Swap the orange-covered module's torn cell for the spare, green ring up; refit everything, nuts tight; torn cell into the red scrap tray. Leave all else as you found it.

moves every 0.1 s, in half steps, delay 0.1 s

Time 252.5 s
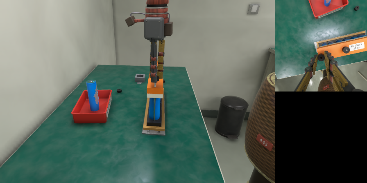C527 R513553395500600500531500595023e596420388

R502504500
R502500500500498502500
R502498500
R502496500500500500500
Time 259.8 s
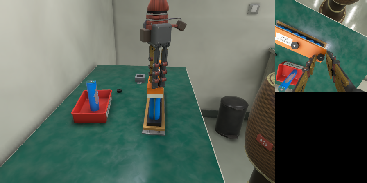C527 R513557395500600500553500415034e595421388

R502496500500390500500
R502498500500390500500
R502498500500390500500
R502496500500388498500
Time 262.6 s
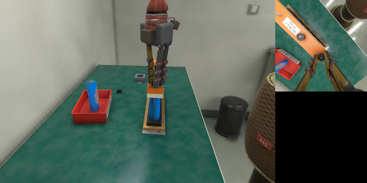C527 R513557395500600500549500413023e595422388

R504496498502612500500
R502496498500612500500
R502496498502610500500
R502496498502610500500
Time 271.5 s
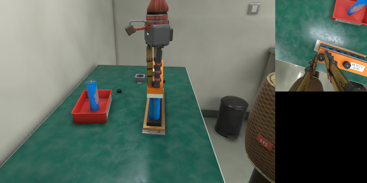C527 R513557395500600500486500599023e594422388

hold
hold
hold
Re488494499
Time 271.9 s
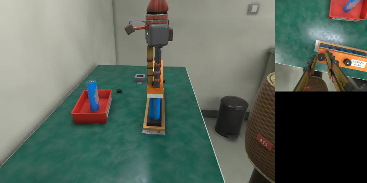C527 R513557395500600500487500599034e594422388

hold
hold
hold
hold
R504498500500454500500
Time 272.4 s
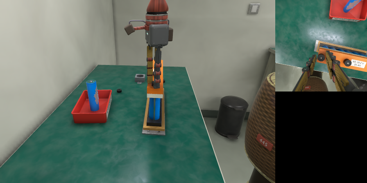C527 R513557395500600500487500599034e594422388

R504498500500408500500
R502496500498392500500
R502496500498390500500
R502498500500388500500
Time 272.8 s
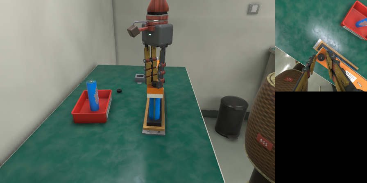C527 R513557395500600500423500564034e594422388

R502498500500388500500
R502496500500390500500
R502496500500390500500
R504496500500388498500
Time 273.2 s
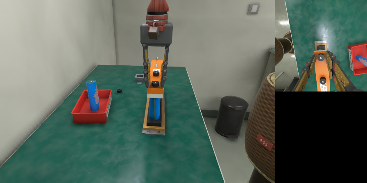C527 R513557395500600500401500485034e594422388

R504496500500388498500
R502496500498390500500
R502498500498390500500
R502498500500390500500
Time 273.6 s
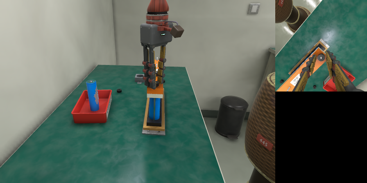C527 R513557395500600500445500417034e594422388

R502496500500388500500
R502496498500388500500
R502496500500390500500
R502498500500390500500
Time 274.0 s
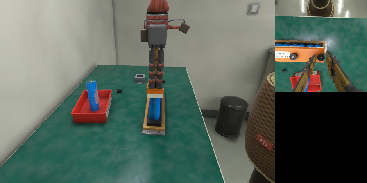C527 R513557395500600500525500403034e594422388

R502498500500390498500
R502498500500388498500
R502496500500388500500
R502496500498390500500
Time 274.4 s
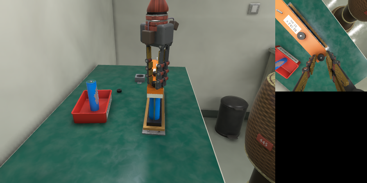C527 R513557395500600500589500454034e594422388

R504496500498390500500
R502496500500388500500
R502498500500388500500
R502498498500390500500
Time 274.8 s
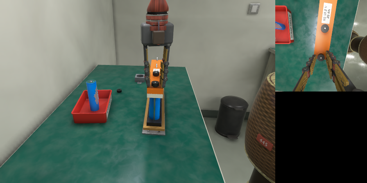C527 R513557395500600500597500525034e594422388

R502498500498390500480
R502496500498390500500
R502496500500396500500
R504496500500434500500
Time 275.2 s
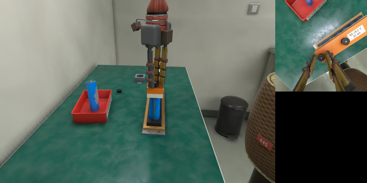C527 R513557395500600500547500588034e594422388

hold
hold
R502496500
hold
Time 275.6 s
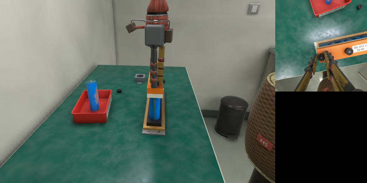C527 R513557395500600500529500596024e594422388

hold
R502496500500546500500
R502496500500592502500
R502496500502610502500
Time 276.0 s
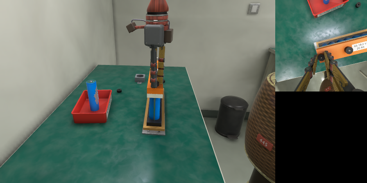C527 R513557395500600500560500580023e594422388

R502496500502610500500
R502496500500612500500
R504496500500612500500
R504496500500610500500
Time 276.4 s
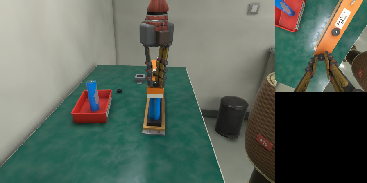C527 R513557395500600500600500510023e594422388

R504496500502610500500
R504496500502612500500
R504496500500612500500
R504496500500612502500
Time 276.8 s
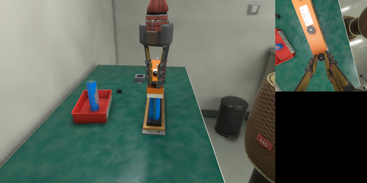C527 R513557395500600500574500432023e594422388

R504496498502610502500
R504496498502610500500
R504496498502612500500
R504496498502612500500
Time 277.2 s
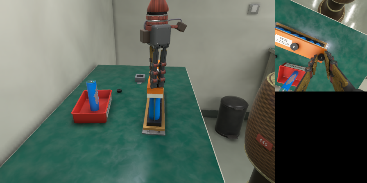C527 R513557396500600500499500400023e594422388

R504496498502610500500
R502496498502610500500
R502496498502612500500
R502496498502612500500
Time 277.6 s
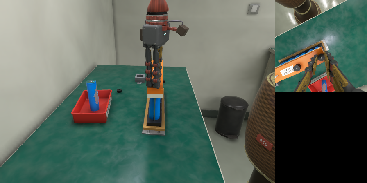C527 R513557396500600500433500426023e594422388

R502496498502610500500
R502496498502610500500
R502496498502612500500
R502496498502612500500
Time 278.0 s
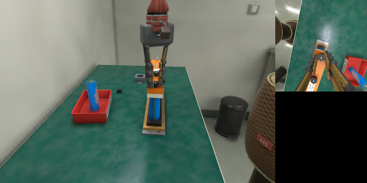C527 R513557395500600500400500500023e594422388

R500496498500612502500
R500496498500612502500
R500496500502610502500
R500496500502610502500
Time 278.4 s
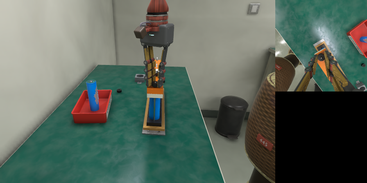C527 R513557395500600500433501575023e594422388

R502496500502604502511
R502496500502566502500
hold
Re484496497
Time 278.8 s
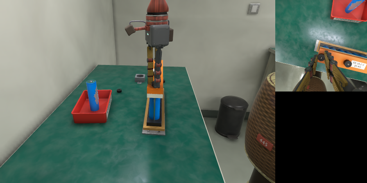C527 R513557395500600499487501599023e594422388

hold
hold
R504498500500500500500
hold
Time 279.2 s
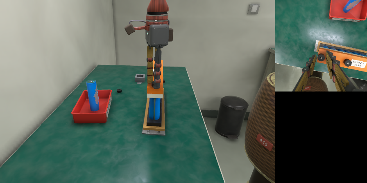C527 R513557395500600500487500599034e594422388

hold
hold
R502498500500454500500
R502498500500408500500
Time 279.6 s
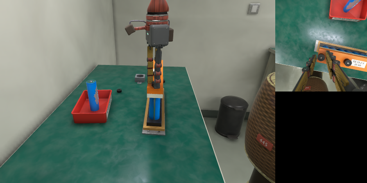C527 R513557395500600500474500597034e594422388

R502496500500390500500
R502496500500390500500
R502496500500390500500
R502498500500388498500
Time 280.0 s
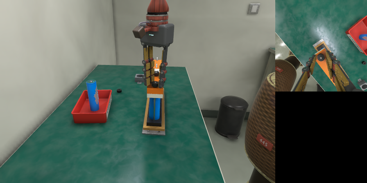C527 R513557395500600500407500537034e594422388

R502498500500388498500
R502496500498390500500
R502496500498390500500
R504496500500390500500
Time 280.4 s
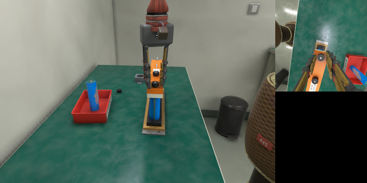C527 R513557395500600500406500465034e594422388

R504498498500390500500
R502496498500388500500
R502496500500388498500
R502496500500390498500
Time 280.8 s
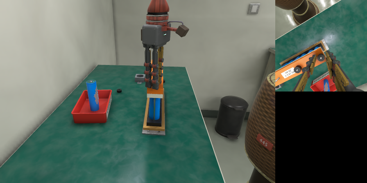C527 R513557395500600500473500404034e594422388

R502498500498390500500
R502498500498390500480
R502496502500390500500
R502496500500396500500
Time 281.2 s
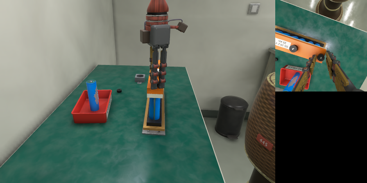C527 R513557395500600500552500415034e594422388

R502498500500436500500
R502498500500478500500
hold
hold
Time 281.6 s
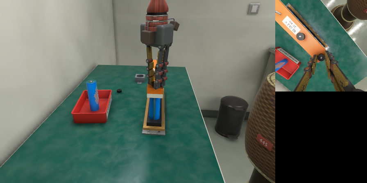C527 R513557395500600500568500426024e594422388

hold
hold
R504496498500546500500
R504496498500592500500
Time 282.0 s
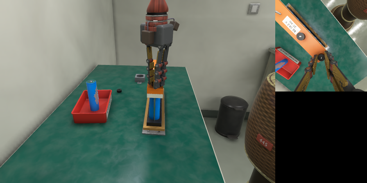C527 R513557395500600500557500418023e594422388

R504496498500610500500
R504496498502612500500
R502496498502612500500
R502496498502612502500
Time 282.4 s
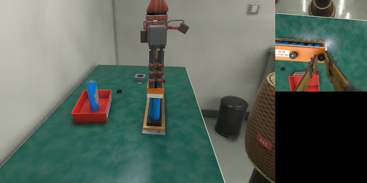C527 R513557396500600500468500405023e594422388

R502496498502612502500
R502496498502610500500
R502496498500610500500
R502496498502610500500
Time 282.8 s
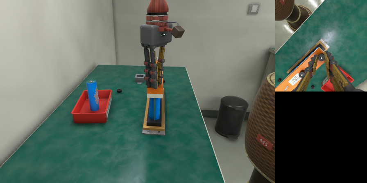C527 R513558396500600500413500451023e594422388

R502496498502610500500
R502496498502612500500
R500496498500612502500
R500496500500612502500
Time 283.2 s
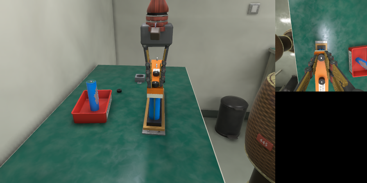C527 R513558395500600500408500540023e594422388

R502496500500612502500
R504496502502606500500
R504496500502568500500
R504496500500528500500
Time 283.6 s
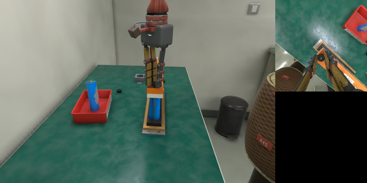C527 R513558395500600500445500584023e594422388

hold
R504496500500504500500
R504496500500504500518
hold
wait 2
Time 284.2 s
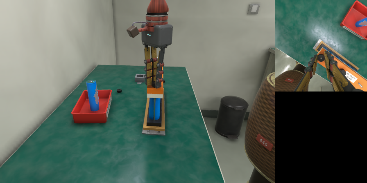C527 R513558395500600500447500585025e594422388

hold
hold
hold
R502498500
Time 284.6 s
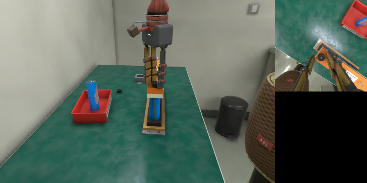C527 R513557395500600500448500586041e594422388

R502494500500498500506
R504478500
R502460504500496500500
R493446518500482500500
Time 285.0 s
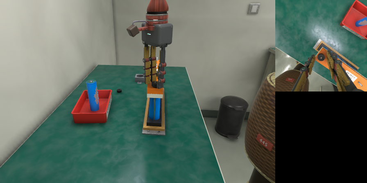C527 R513555395500600500447500585041e596421388

R484446535500466500500
R469462561500454500500
R458482582500446498500
R452496594500444498500
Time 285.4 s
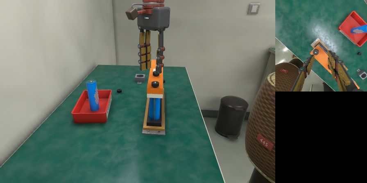C527 R507545408500600500423500563047e594421393

R452502596500444500500
R456506594500442502500
R458506592500442502500
R458512590502442500500
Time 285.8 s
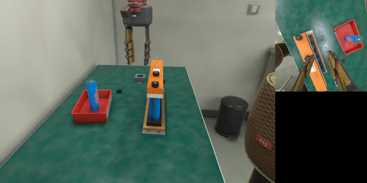C527 R497547426500600499405501530047e585428402

R454520590502442502500
R454526588502444502500
R458532586502444502500
R460540582502442502500
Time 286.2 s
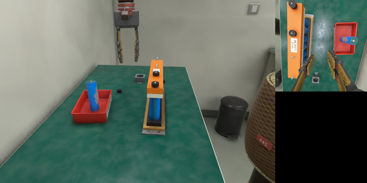C527 R487552446501600499401500487047e574439413

R462550578502442502500
R465562570502442502500
R469572561502442502500
R476582549502444502500
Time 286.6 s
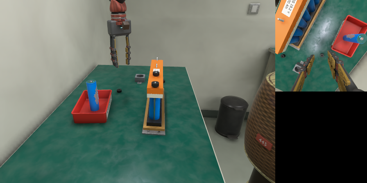C527 R477567465501600499419500442047e564455423

R482586537502446502500
R489580522502452502500
R495570512500458502500
R500554504500468502500
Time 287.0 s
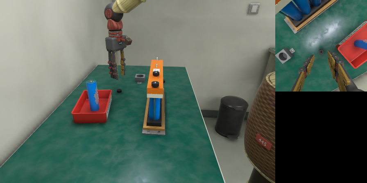C527 R474583471501600500442500419047e559469428

R502540500502476502500
R500518498
hold
hold
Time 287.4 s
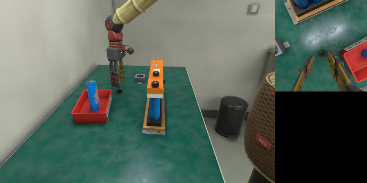C527 R474591472500600500454500411047e557472429

R504496498
hold
hold
R502510498500498500494
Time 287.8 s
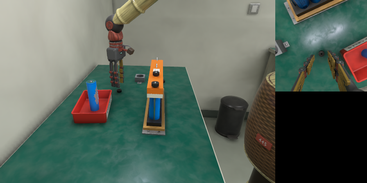C527 R474591472500600500454500411047e557472429

R502526496
R504534496500500500500
R504532498
R504524498
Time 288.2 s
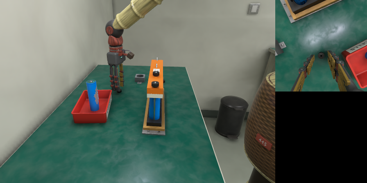C527 R474599471500600500455500411041e556477430

R502516498
hold
hold
hold
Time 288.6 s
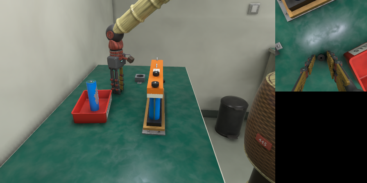C527 R474601471500600500455500411041e555478430

R504496498
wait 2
R502496498500500500473
R502498498
hold
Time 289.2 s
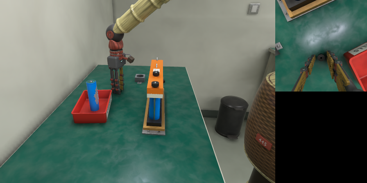C527 R474601471500600500455500411041e555479430

hold
hold
hold
hold
